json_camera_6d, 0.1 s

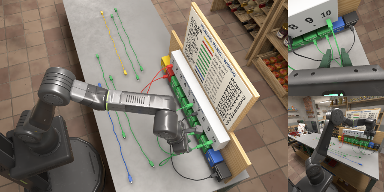R 173 193 983, 46 44 77, 5 85 -52, 26. Base. Camera 1178, 0 -52 -85
{"arm": {"position": [0.173, 0.193, 0.983], "rotation": [0.885, -0.279, -0.372, 0.051, 0.854, -0.518], "gripper": 0.026}, "base": [0.000, 0.000, 0.000]}

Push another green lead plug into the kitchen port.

{"arm": {"position": [0.132, 0.208, 1.010], "rotation": [0.849, -0.114, -0.517, -0.200, 0.835, -0.512], "gripper": 0.026}, "base": [0.000, 0.000, 0.000]}
